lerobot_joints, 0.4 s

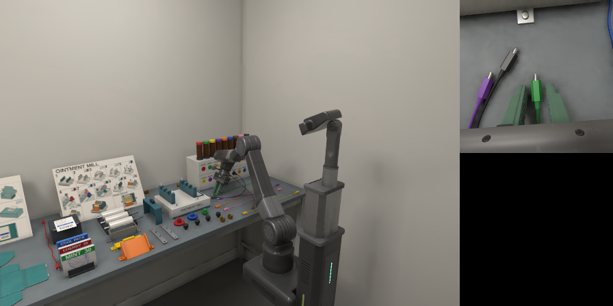R joints 9 46 58 27 82 -106, 646 -54 15, -1 46 -89, 100 2 0, 24. Torso joints 319. Base. Camera -720 867 732, 77 -58 -27, -60 -80 -1
{"j1.pos": 9.5, "j2.pos": 46.2, "j3.pos": 58.5, "j4.pos": 27.3, "j5.pos": 81.7, "j6.pos": -105.9, "grip.pos": 22, "t1.pos": 319.3, "forward.pos": 0.0, "left.pos": 0.0, "turn_left.pos": 0.0}

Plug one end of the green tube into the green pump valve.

{"j1.pos": 9.3, "j2.pos": 46.3, "j3.pos": 58.4, "j4.pos": 26.9, "j5.pos": 81.5, "j6.pos": -105.7, "grip.pos": 0, "t1.pos": 319.1, "forward.pos": -0.1, "left.pos": 0.1, "turn_left.pos": 0.0}
